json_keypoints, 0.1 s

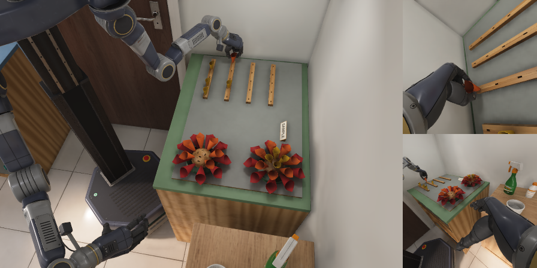R 500 -123 174, -55 42 -72, 52 85 10, 96, tips 15 -12 123, 21 106 124, 4 106 125, -13 107 122, -28 104 102. L 108 723 70, -16 8 -98, -58 -81 3, 10, tips 15 -30 124, 15 -65 125, 6 -44 73, -10 -41 65, -21 -39 58. Base. Camera 899 -103 1066, -45 34 -83, 65 76 -5
{"right": {"points": [567.0, -173.1, 260.2, 470.3, -171.8, 168.4, 530.7, -73.3, 179.6], "thumb": [14.9, -12.0, 123.1], "index": [21.1, 105.6, 124.2], "middle": [4.0, 106.3, 125.3], "ring": [-12.5, 106.7, 121.6], "little": [-28.2, 104.4, 102.2]}, "left": {"points": [127.0, 712.8, 187.8, 98.9, 710.7, 70.3, 116.2, 734.7, 69.4], "thumb": [14.8, -29.6, 124.2], "index": [15.3, -64.9, 125.0], "middle": [6.2, -43.6, 72.6], "ring": [-9.7, -40.6, 64.8], "little": [-21.4, -39.3, 58.3]}, "base": [0.0, 0.0, 0.000]}

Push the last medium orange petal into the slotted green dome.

{"right": {"points": [566.9, -173.2, 260.2, 470.3, -171.8, 168.4, 530.6, -73.4, 179.8]}, "left": {"points": [127.4, 712.7, 201.6, 102.0, 714.6, 83.9, 113.7, 730.8, 83.4], "thumb": [15.8, -39.6, 121.8], "index": [16.1, -57.0, 123.3], "middle": [6.2, -43.5, 69.7], "ring": [-9.7, -40.6, 61.9], "little": [-20.3, -39.7, 55.7]}}
